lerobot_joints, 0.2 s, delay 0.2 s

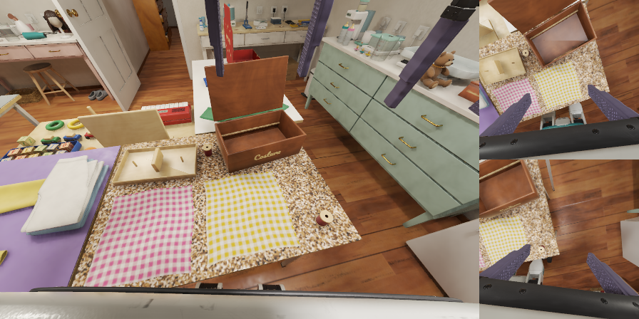R joints 154 52 -130 94 -54 103 -139, 405 -334 332, 0 1 -100, -14 -99 0, 128. L joints 143 -6 -120 56 -29 97 -129, 439 -30 374, 0 0 -100, 1 -100 0, 128. Torso joints 315. Base. Head 1 50. Camera 147 1 479, 64 1 -77, 2 -100 0
{"right_j1.pos": 153.6, "right_j2.pos": 52.1, "right_j3.pos": -130.1, "right_j4.pos": 93.9, "right_j5.pos": -54.2, "right_j6.pos": 102.5, "right_j7.pos": -139.4, "right_grip.pos": 100, "left_j1.pos": 142.5, "left_j2.pos": -5.8, "left_j3.pos": -120.4, "left_j4.pos": 56.0, "left_j5.pos": -29.3, "left_j6.pos": 97.4, "left_j7.pos": -128.8, "left_grip.pos": 100, "t1.pos": 314.8, "forward.pos": 0.0, "left.pos": 0.0, "turn_left.pos": 0.0, "pan.pos": 1.1, "tilt.pos": 50.0}

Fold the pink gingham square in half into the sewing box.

{"right_j1.pos": 147.5, "right_j2.pos": 49.3, "right_j3.pos": -123.3, "right_j4.pos": 104.1, "right_j5.pos": -52.4, "right_j6.pos": 95.7, "right_j7.pos": -115.7, "right_grip.pos": 100, "left_j1.pos": 147.2, "left_j2.pos": 8.0, "left_j3.pos": -122.8, "left_j4.pos": 81.1, "left_j5.pos": -30.7, "left_j6.pos": 86.0, "left_j7.pos": -111.4, "left_grip.pos": 100, "t1.pos": 314.1, "forward.pos": -0.1, "left.pos": 0.0, "turn_left.pos": 0.0, "pan.pos": 0.9, "tilt.pos": 50.0}
